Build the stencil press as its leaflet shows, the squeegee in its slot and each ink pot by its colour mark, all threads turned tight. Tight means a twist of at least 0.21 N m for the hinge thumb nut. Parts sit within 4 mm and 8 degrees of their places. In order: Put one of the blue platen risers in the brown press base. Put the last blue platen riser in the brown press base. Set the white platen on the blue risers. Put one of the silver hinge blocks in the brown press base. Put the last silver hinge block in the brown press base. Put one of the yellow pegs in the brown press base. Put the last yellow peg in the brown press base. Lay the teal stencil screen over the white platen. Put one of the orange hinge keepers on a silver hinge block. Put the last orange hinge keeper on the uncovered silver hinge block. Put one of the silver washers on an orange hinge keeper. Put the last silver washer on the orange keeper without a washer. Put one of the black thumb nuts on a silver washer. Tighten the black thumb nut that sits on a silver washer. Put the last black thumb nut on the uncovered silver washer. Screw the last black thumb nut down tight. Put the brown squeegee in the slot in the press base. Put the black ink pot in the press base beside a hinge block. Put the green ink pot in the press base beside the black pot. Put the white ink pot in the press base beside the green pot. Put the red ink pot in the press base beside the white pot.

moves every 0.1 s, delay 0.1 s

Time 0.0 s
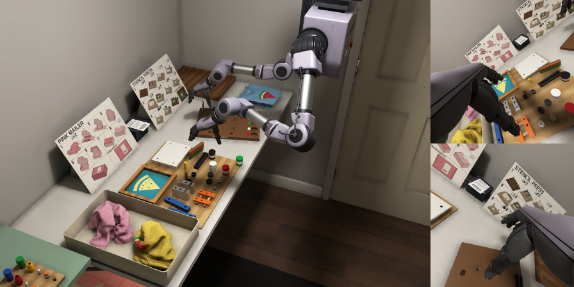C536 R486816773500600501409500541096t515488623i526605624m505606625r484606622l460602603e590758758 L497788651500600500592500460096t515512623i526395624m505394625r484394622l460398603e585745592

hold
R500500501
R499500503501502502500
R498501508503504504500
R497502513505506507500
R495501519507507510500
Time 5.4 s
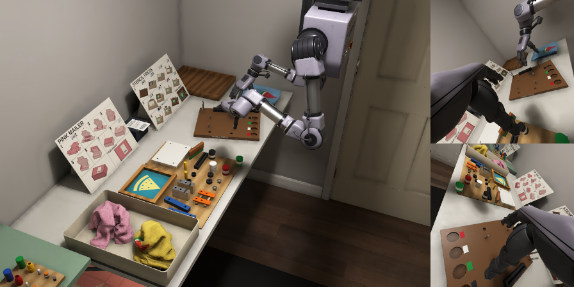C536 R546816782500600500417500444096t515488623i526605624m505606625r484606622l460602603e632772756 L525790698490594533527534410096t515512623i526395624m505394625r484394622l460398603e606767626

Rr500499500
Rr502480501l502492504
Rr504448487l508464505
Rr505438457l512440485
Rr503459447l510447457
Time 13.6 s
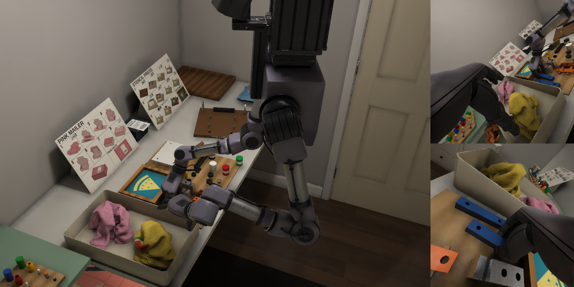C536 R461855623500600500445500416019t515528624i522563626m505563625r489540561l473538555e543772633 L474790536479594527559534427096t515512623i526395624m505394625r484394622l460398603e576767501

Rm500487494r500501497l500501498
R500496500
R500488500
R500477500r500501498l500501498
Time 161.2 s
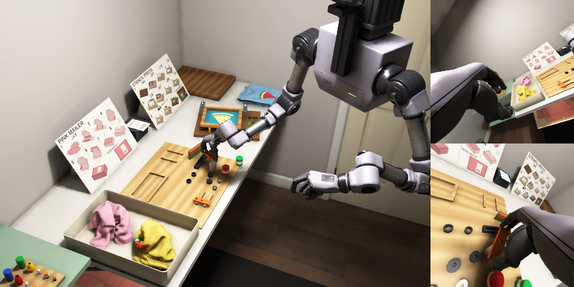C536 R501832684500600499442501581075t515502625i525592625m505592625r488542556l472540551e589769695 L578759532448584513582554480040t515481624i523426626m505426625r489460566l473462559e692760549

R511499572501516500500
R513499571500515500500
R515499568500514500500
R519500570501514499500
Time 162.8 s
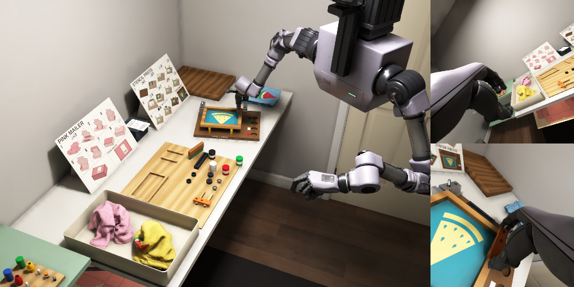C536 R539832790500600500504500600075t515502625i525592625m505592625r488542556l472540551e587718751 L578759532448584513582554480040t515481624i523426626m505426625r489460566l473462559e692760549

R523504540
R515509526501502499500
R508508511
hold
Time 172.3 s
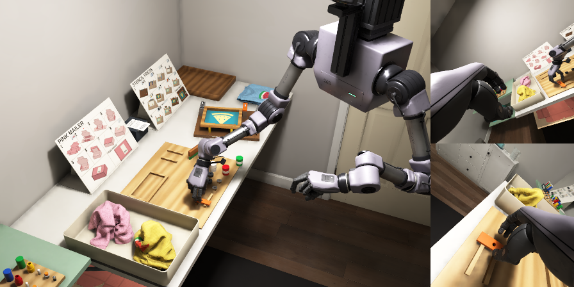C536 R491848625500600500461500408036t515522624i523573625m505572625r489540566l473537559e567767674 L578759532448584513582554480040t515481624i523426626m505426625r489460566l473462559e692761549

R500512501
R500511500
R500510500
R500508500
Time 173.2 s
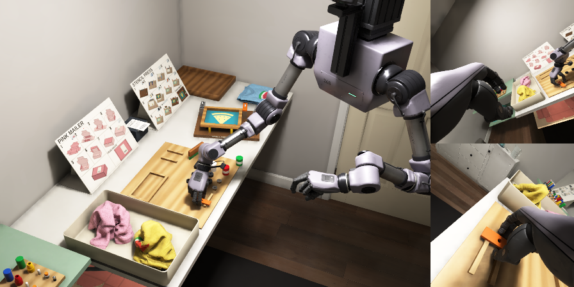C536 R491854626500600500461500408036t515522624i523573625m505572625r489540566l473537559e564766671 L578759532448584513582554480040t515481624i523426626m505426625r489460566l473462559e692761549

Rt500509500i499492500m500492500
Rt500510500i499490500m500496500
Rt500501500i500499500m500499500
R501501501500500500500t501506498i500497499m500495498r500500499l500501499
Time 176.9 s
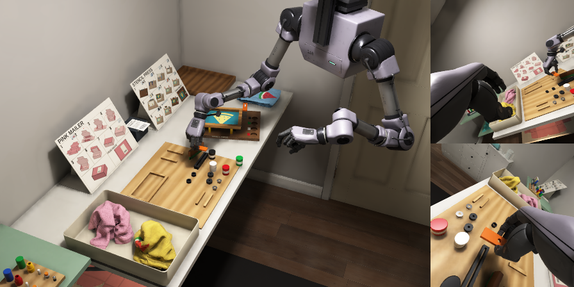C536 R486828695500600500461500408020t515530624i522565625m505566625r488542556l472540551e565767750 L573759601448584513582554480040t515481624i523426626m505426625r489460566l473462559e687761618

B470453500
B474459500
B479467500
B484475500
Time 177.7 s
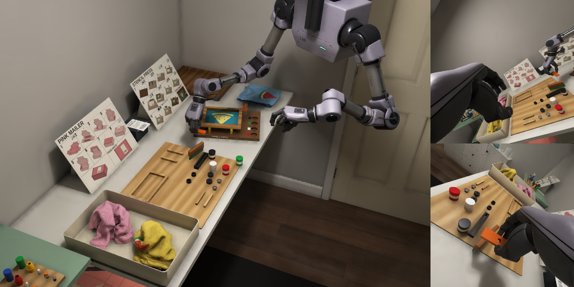C536 R483828728500600500461500408020t515530624i522565625m505566625r488542556l472540551e563767783 L571759634448584512582554480040t515481624i523426626m505426625r489460566l473462559e685761651

hold
hold
hold
R501500512500505500500
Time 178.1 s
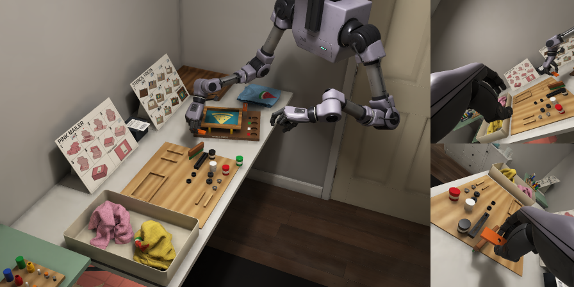C536 R483828727500600500461500408020t515530624i522565625m505566625r488542556l472540551e563767783 L571759634448584512582554480040t515481624i523426626m505426625r489460566l473462559e685761651

R501501527500511500500
R503503545500518500500
R503502553500522500500
R504502561500525500500
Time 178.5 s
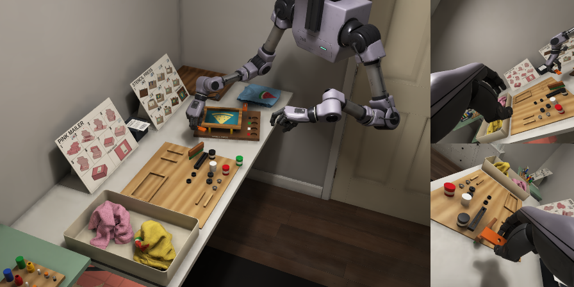C536 R484828737500600500448500414020t515530624i522565625m505566625r488542556l472540551e566767792 L571759634448584513582554480040t515481624i523426626m505426625r489460566l473462559e685760651

R504503566500527500500
R504503568500528501500
R504503567500528501500
R504503566500528500500
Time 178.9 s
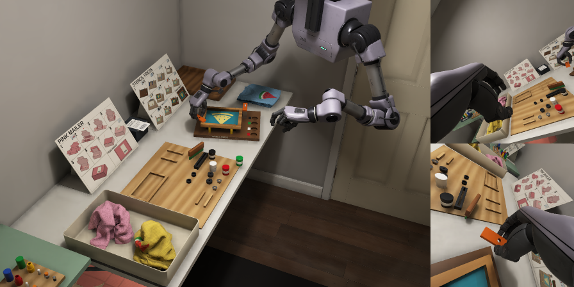C536 R485829763500600500420500439020t515530624i522565625m505566625r488542556l472540551e574761814 L571759634448584513582554480040t515481624i523426626m505426625r489460566l473462559e685760651

R504503567500528500500
R503503566500528500500
R504503567501528500500
R503503562501526501500
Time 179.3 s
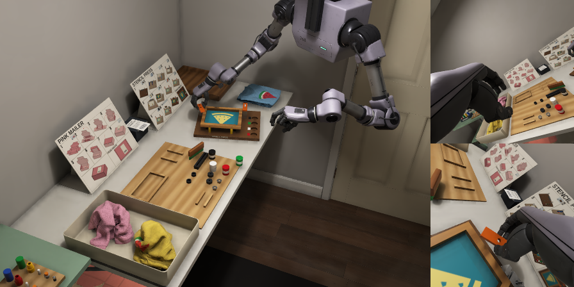C536 R487830791500600499403500475020t515530624i522565625m505566625r488542556l472540551e578750830 L571759634448584513582554480040t515481624i523426626m505426625r489460566l473462559e685760651

R503503554500523501500
R503507541500517500500
R501509526500509500500
R501508512500505500500t501518494
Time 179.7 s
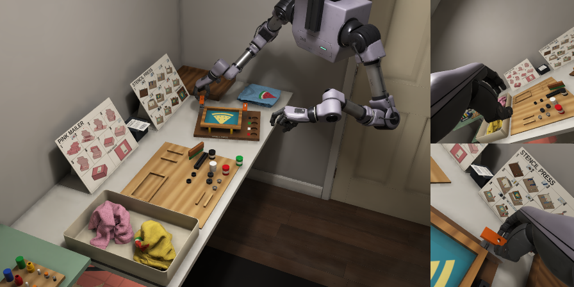C536 R488832813500600500400500506020t515530624i522565625m505566625r488542556l472540551e578742838 L571759634448584513582554480040t515481624i523426626m505426625r489460566l473462559e685760651

R501503504
hold
hold
hold
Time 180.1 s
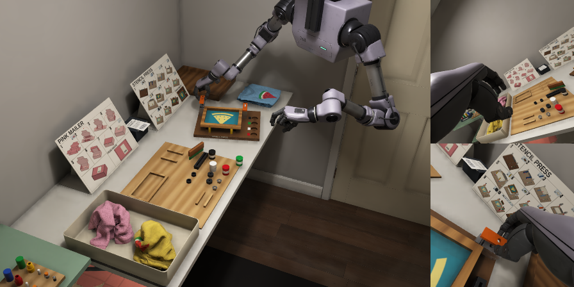C536 R488834816500600499401500510020t515531624i522565625m505566625r488542556l472540551e578743837 L571759634448584512582554480040t515481624i523426626m505426625r489460566l473462559e685761651

R501502500501501501500
R502504500501502502500
R502505500500502501500
R501505500
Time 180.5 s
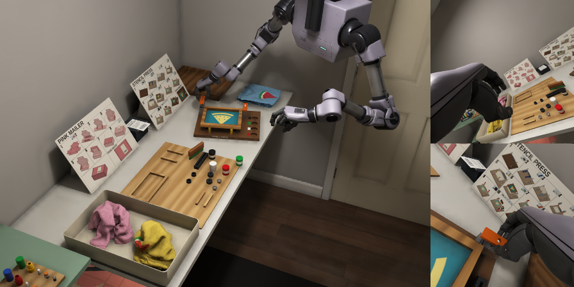C536 R489835816498600501401498512020t515531624i522565625m505566625r488542556l472540551e579744837 L571759634448584512582554480040t515481624i523426626m505426625r489460566l473462559e685761651

R500506499
R500507499
R500506500
R499505500
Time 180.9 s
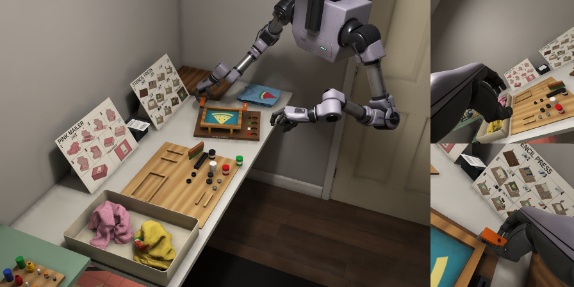C536 R489837816499600500401499513020t515531624i522565625m505566625r488542556l472540551e580746834 L571759634448584512582554480040t515481624i523426626m505426625r489460566l473462559e685761651

R500506500
R500507500
R500506500
R500505500
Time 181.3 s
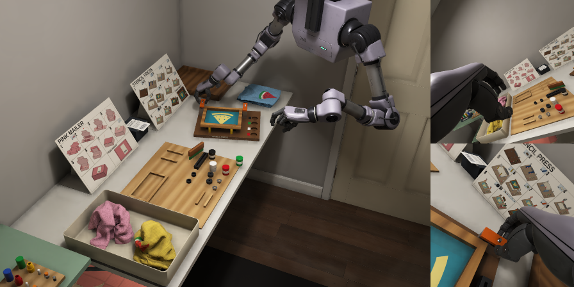C536 R489840816499600500401499512020t515531624i522565625m505566625r488542556l472540551e580748832 L571759634448584512582554480040t515481624i523426626m505426625r489460566l473462559e685761651

R500506500
R500506500
R500504500
hold
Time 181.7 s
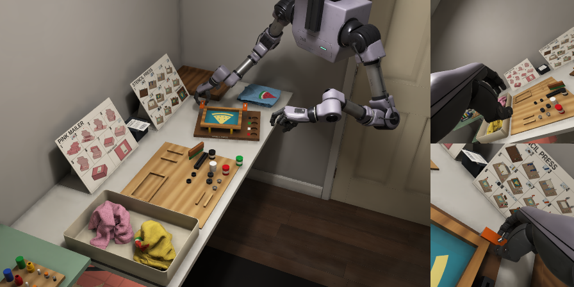C536 R488842816498600500401498512020t515530624i522565625m505566625r488542556l472540551e580750830 L571759634448584512582554480040t515481624i523426626m505426625r489460566l473462559e685761651

hold
R500500500
hold
hold
hold
R500500500
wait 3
Rt501512497i500493498m500495499
Rt500504499i500498499m500498499
Rt500499500i500501500m500501500
hold
Ri500501500m500501500
Rt500499500i500501500m500501500
Rt500497500i500503500m500503500
Rt500497500
Rt500497500r500499502l500499501
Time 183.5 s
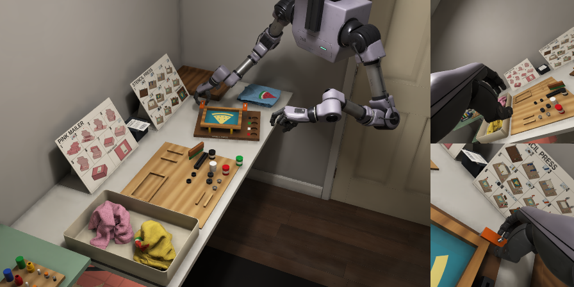C536 R488842816499600500401498513026t515527624i522568625m505568625r488542556l472540551e580750830 L571759634448584512582554480040t515481624i523426626m505426625r489460566l473462559e685761651

Rt500498500r500499505l500499504
Rt500498500r500498506l500499504
Ri500501500r500498506l500499505
Rr500499505l500499504
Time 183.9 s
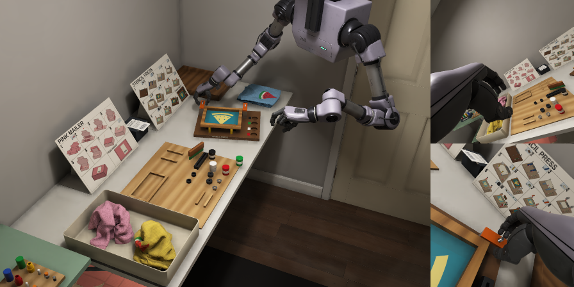C536 R488842816498600500401498512030t515524624i523570625m505570625r488541560l473539554e580750830 L571759634448584512582554480040t515481624i523426626m505426625r489460566l473462559e685761651

Rl500499504
Rr500500502
R500498500r500500501
R500491500
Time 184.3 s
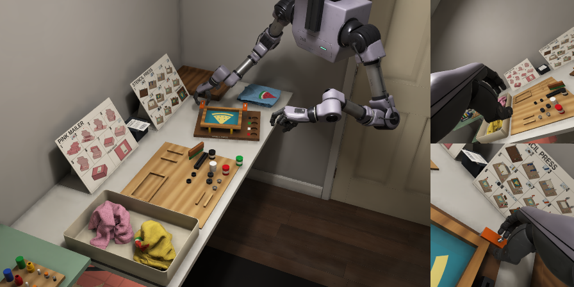C536 R488842816498600500401498512032t515524624i523570625m505570625r489540565l473538559e580750830 L571759634448584512582554480040t515481624i523426626m505426625r489460566l473462559e685761651

R500483500
R500476501
R500473501
R500475500
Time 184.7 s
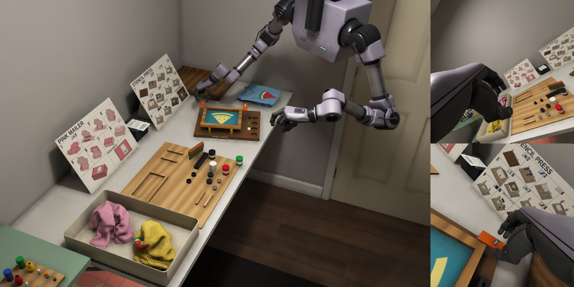C536 R488836816498600500401498513032t515524624i523570625m505570625r489540566l473538559e579745835 L571759634448584512582554480040t515481624i523426626m505426625r489460566l473462559e685760651

R500482499
R501491499
hold
hold
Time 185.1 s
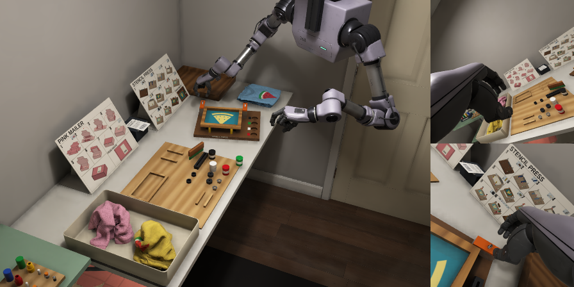C536 R488828816498600500401498512032t515524624i523570625m505570625r489540566l473538559e577737842 L571759634448584513582554480040t515481624i523426626m505426625r489460566l473462559e685760651

R500500500
hold
Rt500495502i500506502m500495497
Rt500484502i501518502m500483485
Rt500473501i502527501m500476469
Rt501471498i503526498m500481460
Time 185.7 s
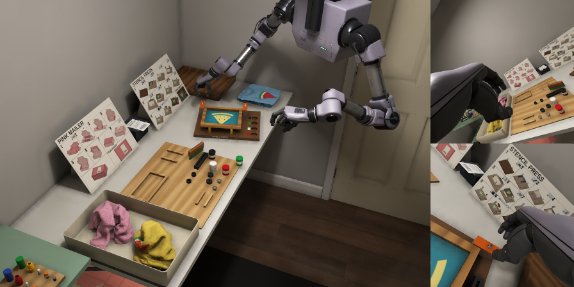C536 R489828816498600500401498512038t514518626i523578627m505563620r489540566l473538559e577737842 L571759634448584512582554480040t515481624i523426626m505426625r489460566l473462559e685761651

Rt501480497i502516497m500491467
Rm500498485
Rt500496499m500499494
Rm500500497
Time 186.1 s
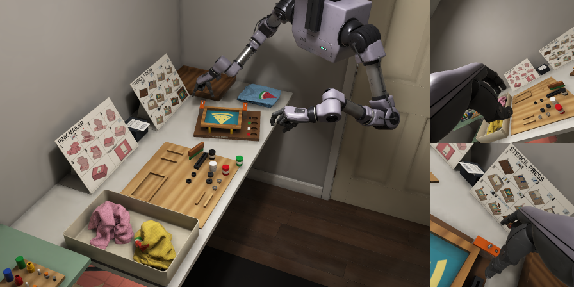C536 R489828816498600500401498512069t515489623i526603625m505544578r489540566l473538559e577737842 L571759634448584512582554480040t515481624i523426626m505426625r489460566l473462559e685761651

Rm500500497 B500501500
B503507500
B509517500
B516529500
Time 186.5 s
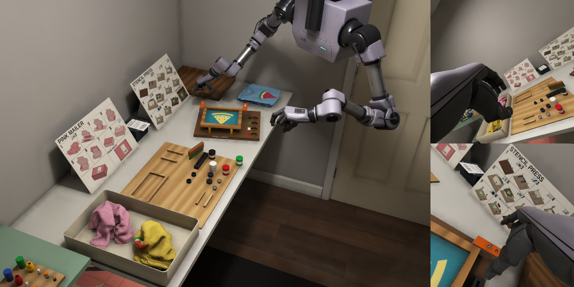C536 R489828816498600500401498512070t515488623i526603625m505544575r489540566l473538559e577737841 L571759634448584512582554480040t515481624i523426626m505426625r489460566l473462559e685761650

B521539500
B525548500
B529555501
B531559501
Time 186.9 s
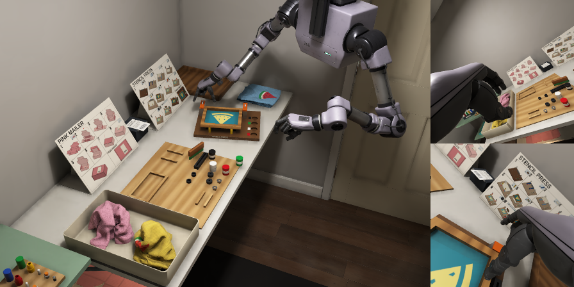C536 R491828799498600500401498512070t515488623i526603625m505544575r489540566l473538559e580737825 L574760617448584512582554480040t515481624i523426626m505426625r489460566l473462559e688761634

B531560500
B531559500
B528554500
B525548500
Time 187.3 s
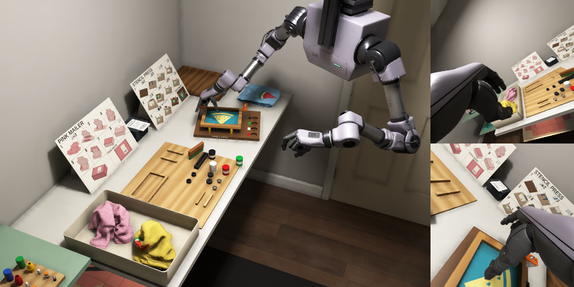C536 R496828771499600500401499512070t515488623i526603625m505544575r489540566l473538559e584737797 L578759589448584512582554480040t515481624i523426626m505426625r489460566l473462559e692761606

B521540500
B515529500
B509517500
hold
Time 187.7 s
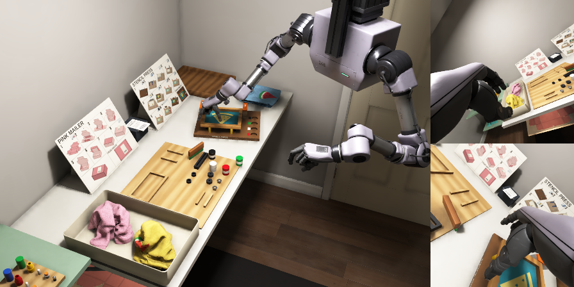C536 R498828753499600500401499512070t515488623i526603625m505544575r489540566l473538559e587737778 L581759571448584512582554480040t515481624i523426626m505426625r489460566l473462559e695760587

hold
hold
hold
hold
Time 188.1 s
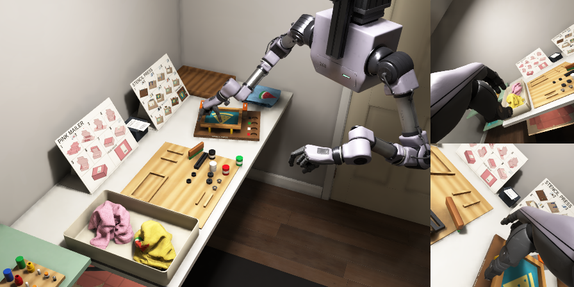C536 R499828751498600500401498512070t515488623i526603625m505544575r489540566l473538559e587737776 L581759568448584512582554480040t515481624i523426626m505426625r489460566l473462559e695761586

R501502487500497500500t500502501i500498501
R502504472500494500500t500505501i500495500
R503507454500491500500t500509501i499492500
R503508445500489500500t500511501i499491500
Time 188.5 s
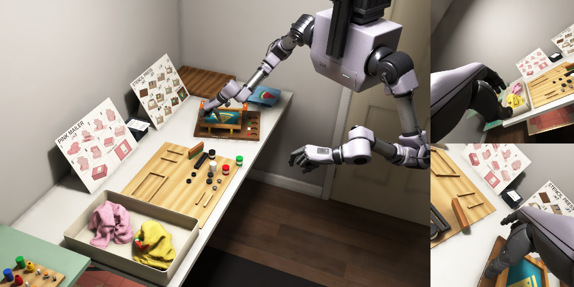C536 R499829745498600500400498508067t515489623i525600626m505544575r489540566l473538559e589741774 L581759568448584512582554480040t515481624i523426626m505426625r489460566l473462559e695761586

R503510437500487500500t500511501i499490497
R503510433500486499500i499490492
R504510430500486499500i500490488
R504510430500485500500t500501496i500491487
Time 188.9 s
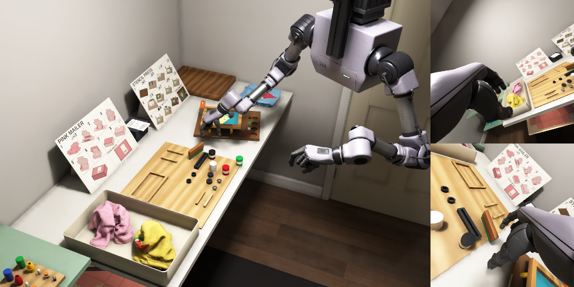C536 R501833721499600500400499491046t515503626i524586623m505544575r489540566l473538559e594756758 L581759568448584512582554480040t515481624i523426626m505426625r489460566l473462559e695761586

R504510433500486500500t500505492i499491492
R504511431500486500500t500508488i499491496
R503510430499485499500t500510486i500497499
R504510433500485499500t500510491i500496500
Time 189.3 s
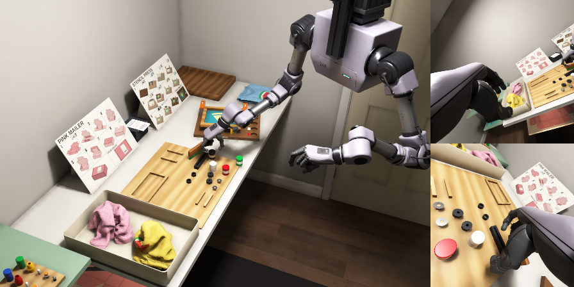C536 R502837692499600500404499471034t516509618i523574610m505544575r489540566l473538559e597768734 L581759568448584512582554480040t515481624i523426626m505426625r489460566l473462559e695761586

R503510433500486500500t500510495i500498500
R504511433500487500500t500500501i500497499m500500499
R504514438500487500500t500504499i499494498m500500497r500500498l500500499
R503518448499488500500i500500501m500500499r500500501l500500501
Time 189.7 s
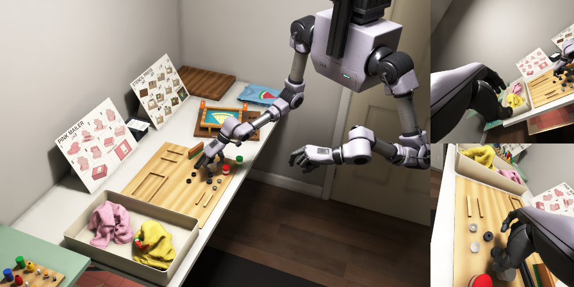C536 R504841664500600500412500452022t516520609i523570609m505544574r489540566l473538559e595772710 L581759568448584512582554480040t515481624i523426626m505426625r489460566l473462559e695761586

R502523468499491499500t500504498i500499500r500500501l500500501
R501524486500494499500t500502500i500503501m500500502r500500501
R500516498500497500500
R501506500
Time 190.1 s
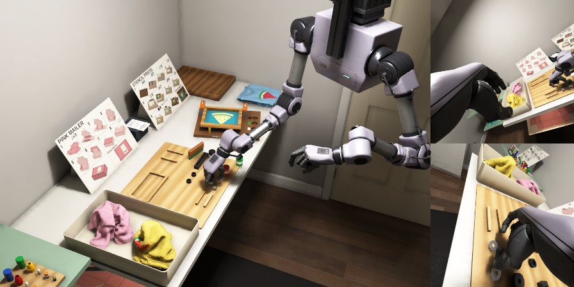C536 R505850649501600500420501441018t516523608i523568609m505544574r489540566l473538560e590771698 L581759568448584512582554480040t515481624i523426626m505426625r489460566l473462559e695761586

hold
hold
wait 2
R499500501
hold
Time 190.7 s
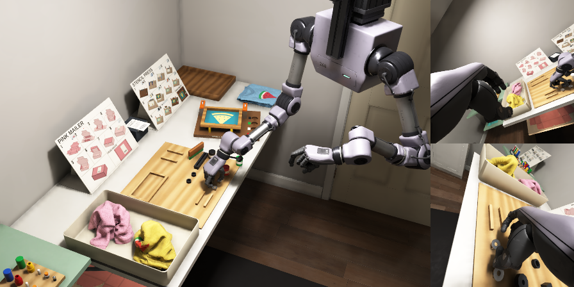C536 R505852649500600500420500440018t516523609i523570610m505544574r489540566l473538560e590771698 L581759568448584512582554480040t515481624i523426626m505426625r489460566l473462559e695761586

hold
hold
R500505500
R500510500
R500513500
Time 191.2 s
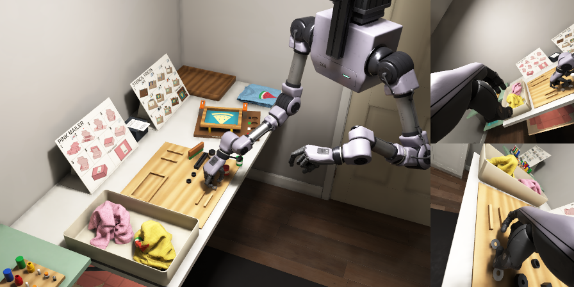C536 R505852649500600500420500440018t516523609i523570610m505544574r489540566l473538560e589771698 L581759568448584512582554480040t515481624i523426626m505426625r489460566l473462559e695761586

R500511501
R500510501
R500507500
hold
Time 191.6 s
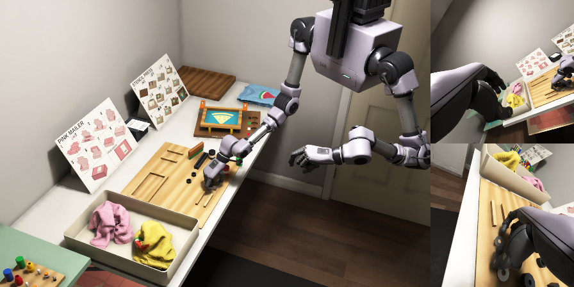C536 R505856649500600500420500440018t516523609i523570610m505544574r489540566l473538560e587771696 L581759568448584512582554480040t515481624i523426626m505426625r489460566l473462559e695761586

R500501500
hold
Rt500503500i500496500
Rt500505500i500495500
Ri500495500
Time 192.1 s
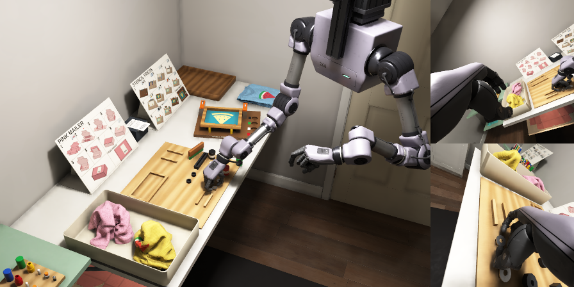C536 R505858649500600500420500440017t516524609i523569610m505544574r489540566l473538560e587770696 L581759568448584512582554480040t515481624i523426626m505426625r489460566l473462559e695761586

Ri500495500
Ri500495500
Rt500501500i500495500
Rt500502500i500495500
